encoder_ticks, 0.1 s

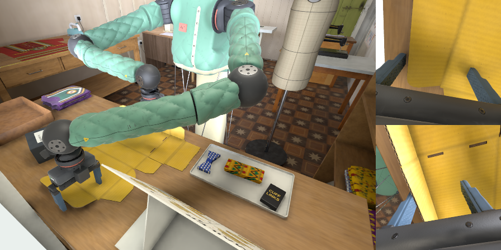R joints 77 11 -92 105 78 -89 -6, 606 190 916, -2 0 -100, 99 16 -2, 75. L joints 77 35 -88 74 76 -77 -40, 960 246 871, 11 2 -99, -98 -16 -11, 108. Torso joints 719. Base. Camera 1024 727 1390, -62 -52 -59, -65 76 0
2928,2177,1001,3237,2931,1037,1980,75,2924,2447,1045,2888,2914,1168,1588,108,719,0,0,2048

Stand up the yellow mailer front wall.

2933,2175,1001,3232,2922,1037,1978,50,2921,2451,1042,2896,2904,1177,1593,110,718,0,0,2048
